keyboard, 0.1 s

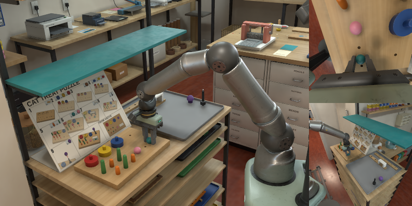R -61 792 1256, 0 100 0, -79 0 61, 29. Base. Camera 832, -2 44 90, 100 5 0

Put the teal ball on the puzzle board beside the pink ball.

> z15
